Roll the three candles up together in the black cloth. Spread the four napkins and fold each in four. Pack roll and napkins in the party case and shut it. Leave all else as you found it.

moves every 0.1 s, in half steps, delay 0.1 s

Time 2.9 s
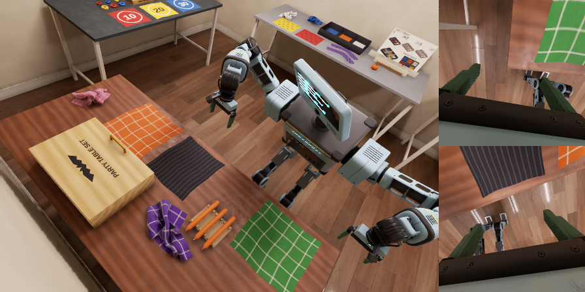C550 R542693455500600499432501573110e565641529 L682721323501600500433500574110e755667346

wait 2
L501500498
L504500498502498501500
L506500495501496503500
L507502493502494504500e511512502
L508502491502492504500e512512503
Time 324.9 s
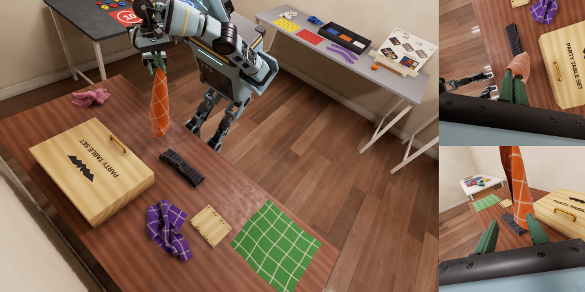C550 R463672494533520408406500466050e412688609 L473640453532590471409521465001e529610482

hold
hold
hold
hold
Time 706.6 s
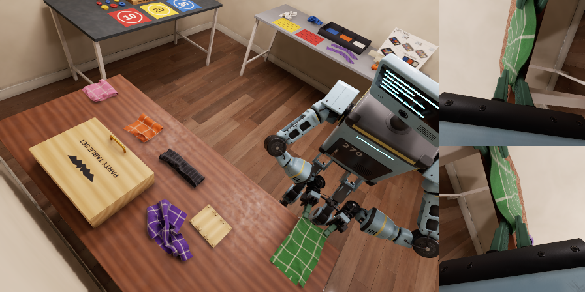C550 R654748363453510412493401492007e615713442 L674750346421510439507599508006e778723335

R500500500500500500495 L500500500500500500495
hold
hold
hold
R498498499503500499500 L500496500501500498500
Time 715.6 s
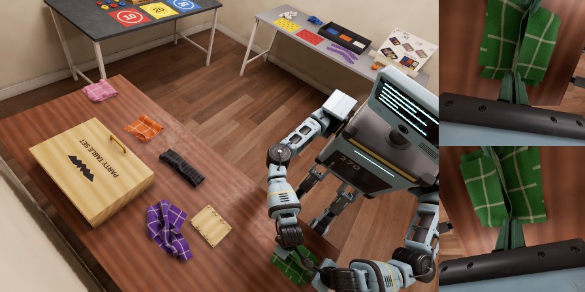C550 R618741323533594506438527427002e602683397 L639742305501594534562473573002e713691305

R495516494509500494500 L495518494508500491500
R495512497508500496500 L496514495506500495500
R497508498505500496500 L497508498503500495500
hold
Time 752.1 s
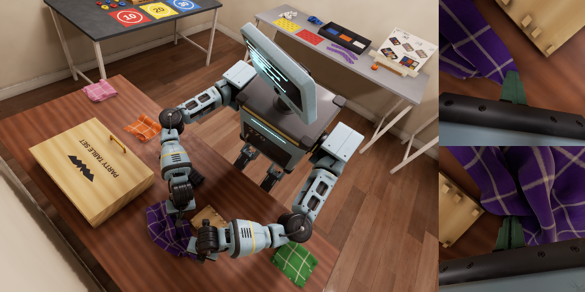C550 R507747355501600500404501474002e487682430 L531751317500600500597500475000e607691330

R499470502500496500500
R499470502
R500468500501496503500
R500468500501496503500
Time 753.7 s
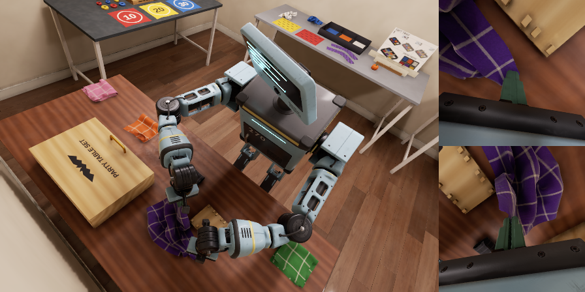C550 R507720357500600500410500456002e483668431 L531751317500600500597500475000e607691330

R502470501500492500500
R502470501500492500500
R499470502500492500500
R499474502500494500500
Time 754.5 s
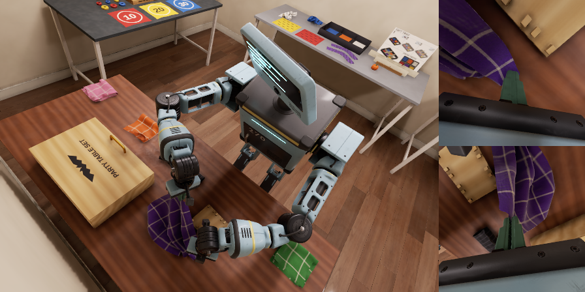C550 R507709358500600500415500448002e483663431 L531751317500600500597500475000e607691330

R500498500
hold
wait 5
R501498498
R502494497
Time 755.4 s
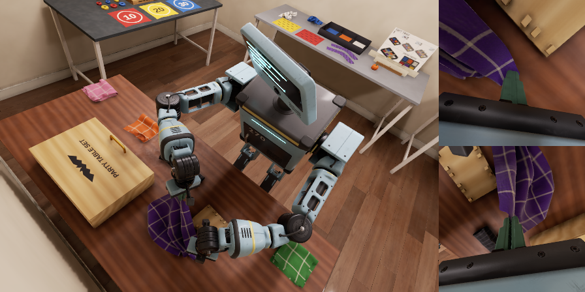C550 R507709358500600500415500448002e483663431 L531751317500600500597500475000e607691330

R501492496
R501490496
R502490497
R503490495498500499500
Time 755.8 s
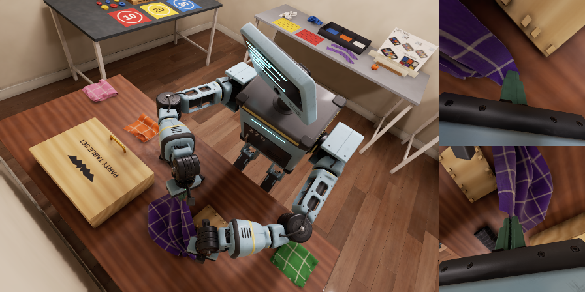C550 R507707357500600500415500448002e484662430 L531751317500600500597500475000e607691330

R503490495
R501488496
R501488496
R502490497
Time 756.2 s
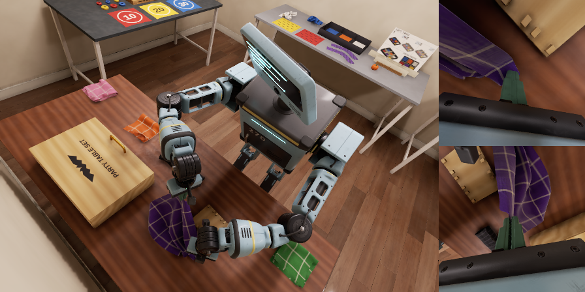C550 R508704356500600500415500448002e484661430 L531751317500600500597500475000e607691330

R503490495
R503490495
R502490497
R502490497
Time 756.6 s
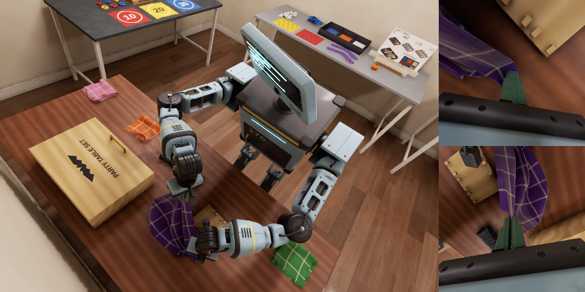C550 R508702355500600500415500447002e485660428 L531751317500600501597500475000e607691330

R501488496
R501488496
R502488497e503486495
R502488497
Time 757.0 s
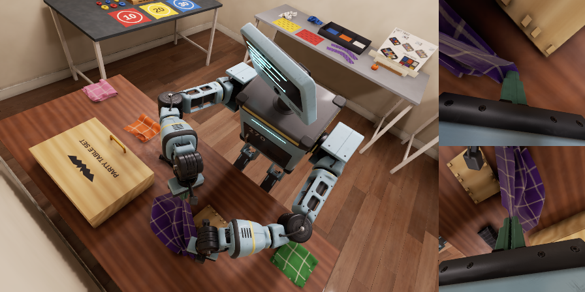C550 R509700354500600500415500448002e486659428 L531751317500600501597500475000e607691330

R502488497
R503490495
R502492497
R501494498
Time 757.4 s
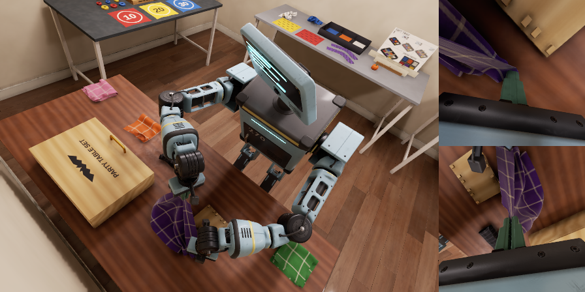C550 R510698354500600500415500447002e487657427 L531751317500600501597500475000e607691330

hold
R498498499
hold
hold
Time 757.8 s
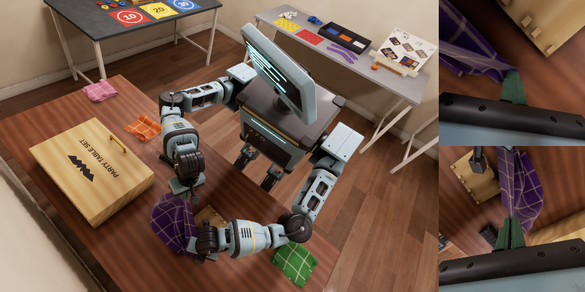C550 R510697353500600500415500447002e487657426 L531751317500600501597500475000e607691330

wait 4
L501498498500498500540
L501496498498496499540
L501490498497492501540
L503484499499490502531
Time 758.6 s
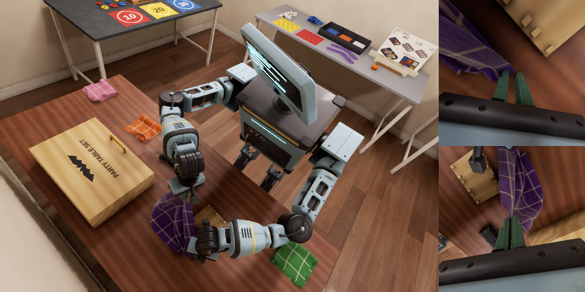C550 R509697353500600500415500447002e487656426 L531750317501600500598499478027e607691329

L504480498500484500500
L503482499500478500500
L503482502500474500500
L506486502500472500500
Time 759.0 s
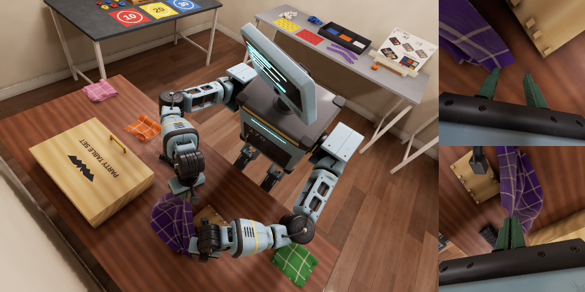C550 R509697353500600500415500447002e487656426 L532746316500600499600500493043e608690328

L504486501500470500500
L507488500500468500500
L507488500500468500500
L504488501500468500500
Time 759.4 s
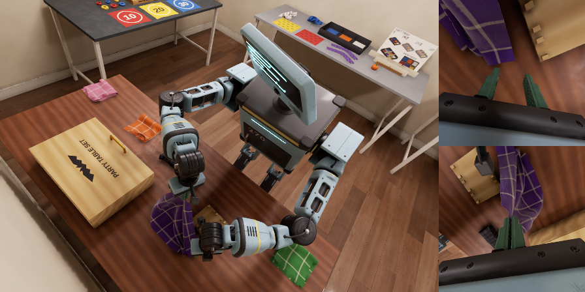C550 R509697353500600500415500447002e487656426 L534743316500600499599500517043e610690328

L503486502500468500500
L505488503500470500500
L504490501500474500500
L504492501500478500500
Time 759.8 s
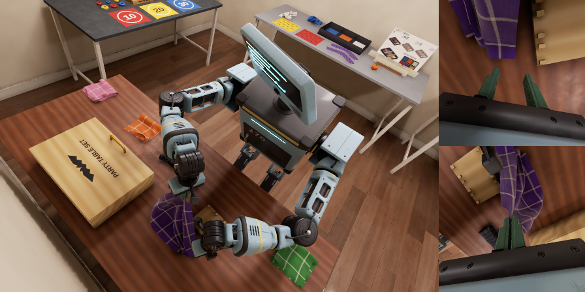C550 R509697353500600500415500447002e487656426 L534740317500600499592500538043e611690327

L504494501500484500500
L502496501500490500500
L500498500500494500500
hold
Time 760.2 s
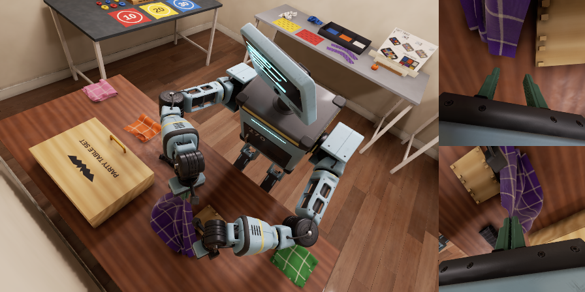C550 R509697353500600500415500447002e487656426 L535739317500600499588500547043e611690327

hold
R501498498 L500498500501500503492
L502498501498500506500
R501494498 L504496501496500509500
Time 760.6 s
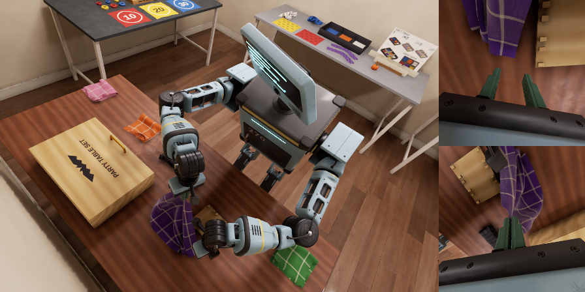C550 R510697353500600500415500447002e487656426 L535739317498600498588502547035e612691327

R501492498 L505494503494500513500
R501490496 L507492504492498516500
R501490496 L507492504489498519500
R501490496 L507490504489498519500e543508486
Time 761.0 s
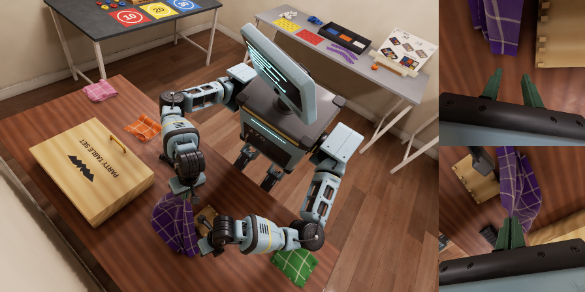C550 R510695353500600500415500447002e488655425 L536737318487599492587516547035e620694324

R501488496 L507490504491498520500
R502488494 L507490504491498520500
R502488494 L505492506488498521500
R502488494 L504492508488498521500
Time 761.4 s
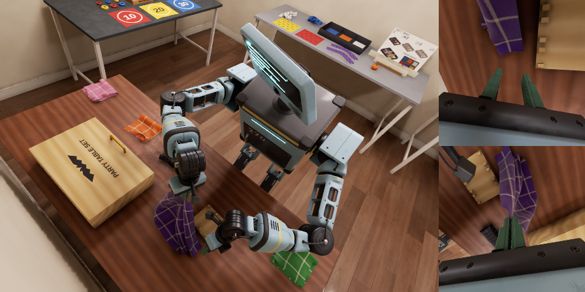C550 R510693351500600500415500447002e489654424 L538735319472594484582533547035e629696322

R501488496 L504494512489498519500
R501488496 L501494513489498519500
R502488494 L499496516488498521500
R502488494 L499496516488496521500
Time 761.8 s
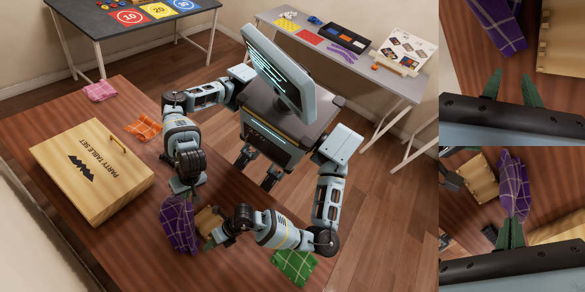C550 R510690350500600500415500447002e489653423 L538734321460588476576547545035e634698322

R502490494 L498498518488496521500
R500490493 L498498518489498519500
R500488493 L499496516489498519500
R502490494 L498496513489498517500
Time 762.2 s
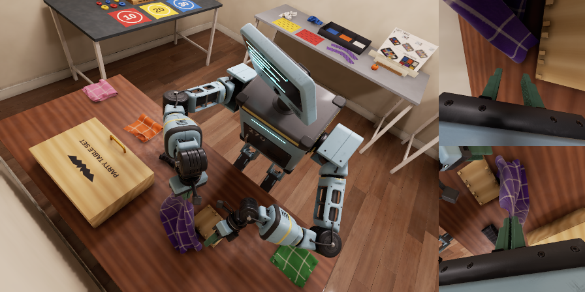C550 R510688349500600500415500447002e491651422 L538733325446578467566563541035e641703324

R501492496 L499498512491498513500
R499494497 L499498509493498510500
R499496497 L499498504496498507500
R501498498 L501500503
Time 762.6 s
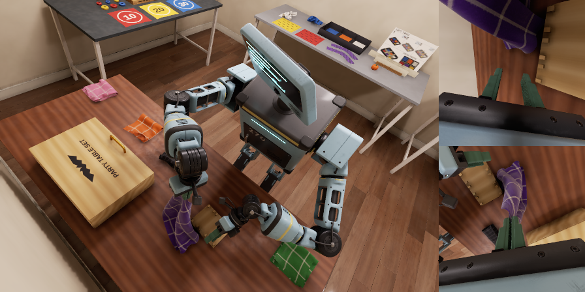C550 R511686348500600500415500447002e492651421 L537732327441571462560570538035e642706325

hold
hold
hold
hold
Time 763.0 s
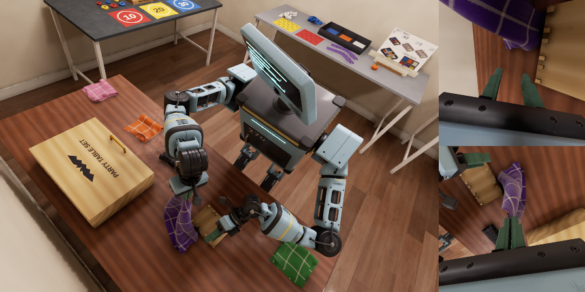C550 R511686348500600500415500447002e492650421 L537733327441571462560571538035e643706325

hold
hold
hold
hold
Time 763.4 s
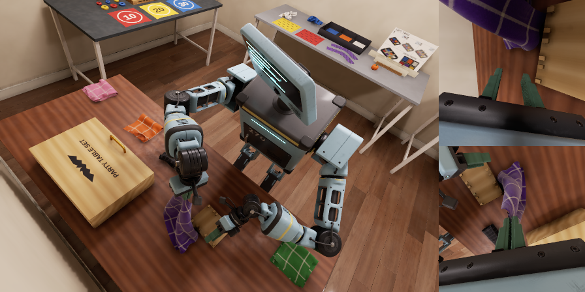C550 R511686348500600500415500447002e492650421 L537733327441571462560570538035e643706325

hold
hold
hold
hold
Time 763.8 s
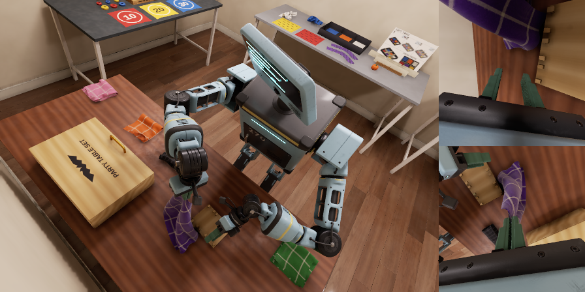C550 R511686348500600500415500447002e492650421 L537733327441571462560570538035e643706325

hold
hold
hold
hold
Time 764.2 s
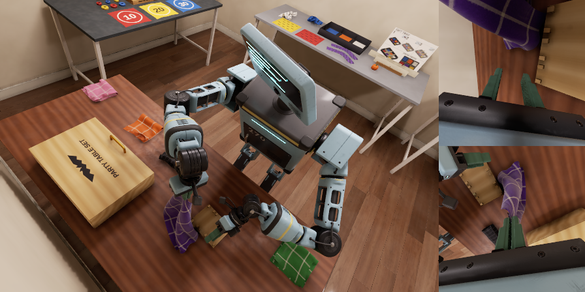C550 R511686348500600500415500447002e492650421 L537733327441571462560571538035e643706325

hold
hold
hold
hold
R500496500
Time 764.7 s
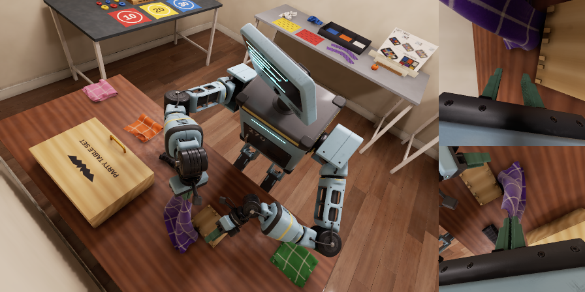C550 R511686348500600500415500447002e492650421 L537733327441571462560570538035e643706325

R497490501499498502500
R497482501498498503500
R497476501498500503500
R494470501498500503500e502470504
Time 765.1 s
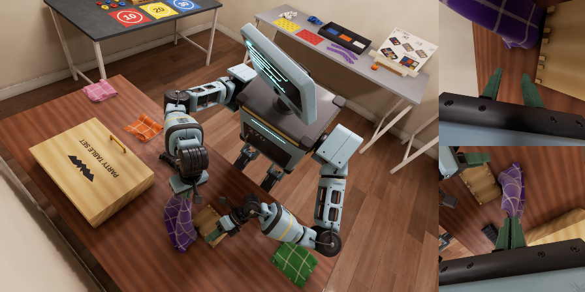C550 R510684348499600499415499447002e492649421 L537733327441571462560570538035e643706325

R493464500496500502500e500460510
R493462500495500504500e503466507
R493462500495500504500e503472507
R494464501498500503500
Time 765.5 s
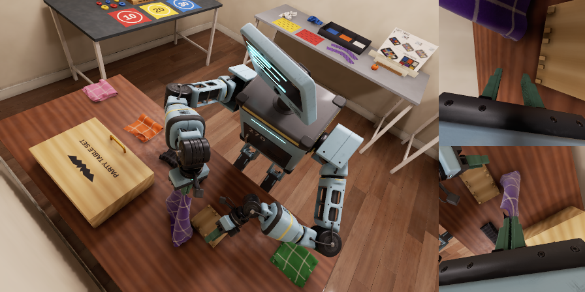C550 R509677348497600496415495447002e492643423 L537732327441571462560571538035e643706325

R493460500495500504500
R493460500495500504500
R493462500495500504500
R496462499495500504500
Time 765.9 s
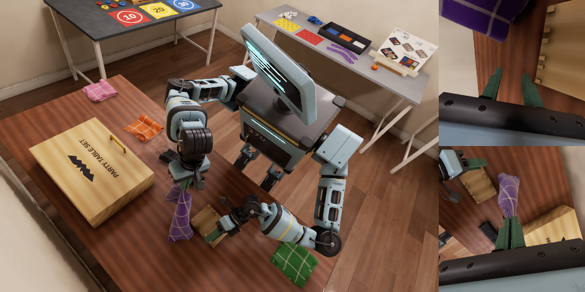C550 R507667348494600493416491447002e493637424 L537732327441571462560571538035e643706325

R496462499495500504500
R494462498494500505500e508466506
R494462498496500507500e512458511
R494462498495500504500e510466510
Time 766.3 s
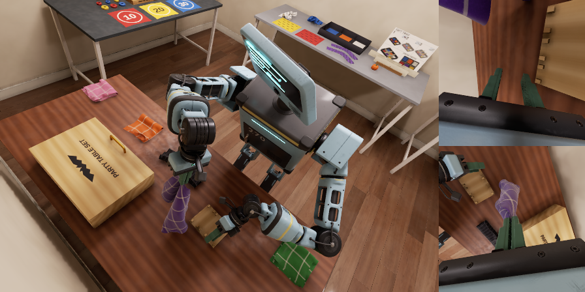C550 R506659348490599489416486447002e495630425 L537732327441571462560571538035e643706325

R494464498495500504500
R494466498495500504500
R496472499495500504500
R496480499
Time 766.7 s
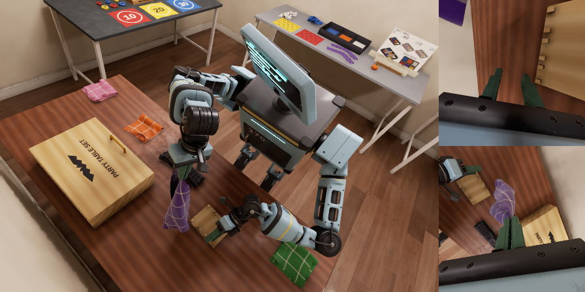C550 R505653348488598486417482448002e497627426 L537732327441571462560571538035e643706325

R498488499499500502500
hold
R500498500
hold
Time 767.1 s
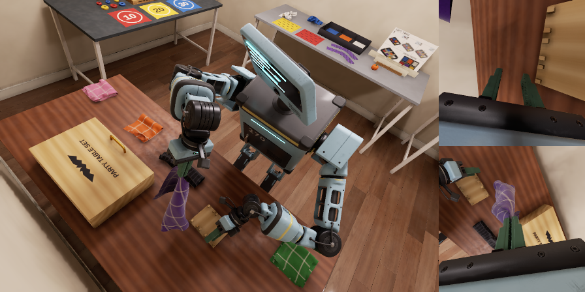C550 R505650347486598484417480448002e497626426 L537733327441571462560571538035e643706325

hold
hold
hold
hold
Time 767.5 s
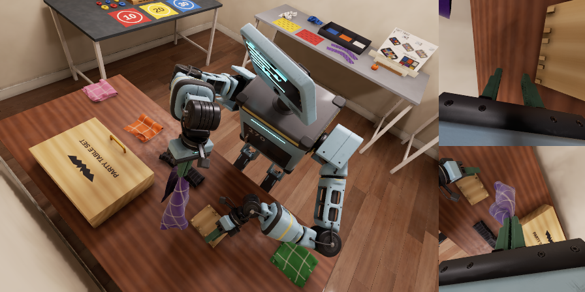C550 R505649348486598484417480448002e497626426 L537733327441571462560570538035e643706325

hold
hold
hold
hold
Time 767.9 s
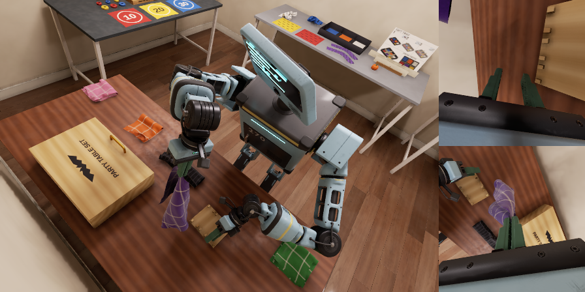C550 R505649348486598484417480448002e497626426 L537733327441571462560570538035e643706325

hold
hold
hold
hold
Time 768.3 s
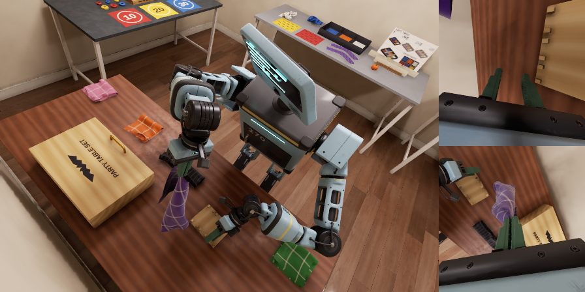C550 R505649348486598484417480448002e497626426 L537733327441571462560570538035e643706325

hold
hold
hold
hold
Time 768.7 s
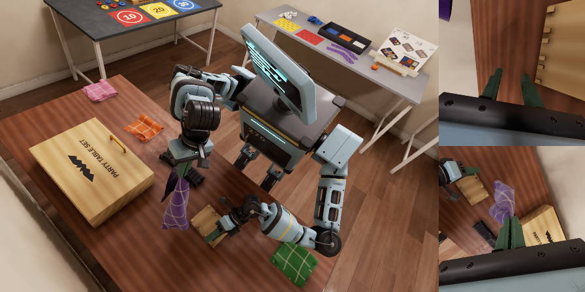C550 R505649348486598484417480448002e497626426 L537733327441571462560570538035e643706325

hold
hold
hold
hold
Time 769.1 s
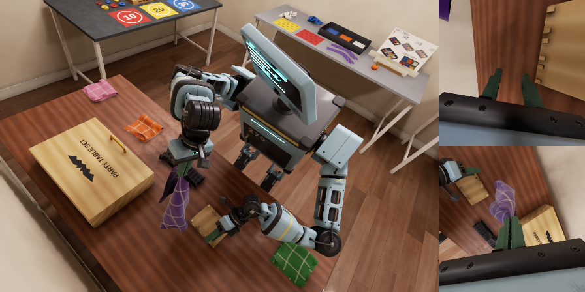C550 R505649348486598484417480448002e497626426 L537733327441571462560570538035e643706325

hold
hold
hold
hold
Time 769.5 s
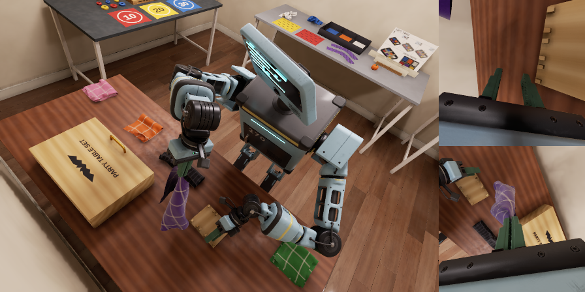C550 R505649348486598484417480448002e497626426 L537733327441571462560570538035e643706325

hold
hold
hold
hold
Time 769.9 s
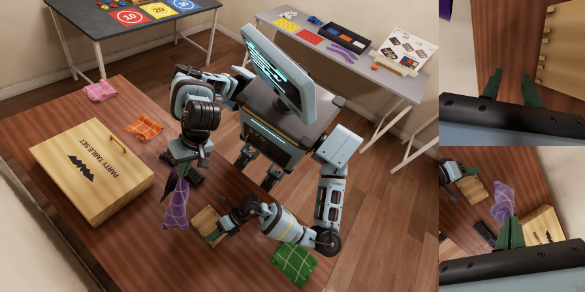C550 R505649348486598484417480448002e497626426 L537733327441571462560570538035e643706325

hold
hold
hold
hold
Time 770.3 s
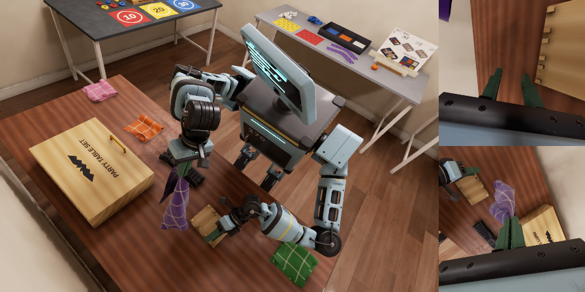C550 R505649348486598484417480448002e497626426 L537733327441571462560570538035e643706325

hold
hold
hold
hold
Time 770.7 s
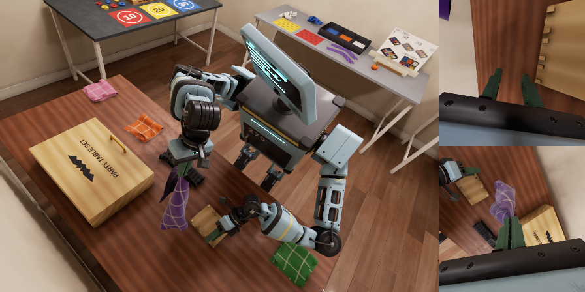C550 R505649348486598484417480448002e497626426 L537733327441571462560570538035e643706325

hold
hold
hold
hold
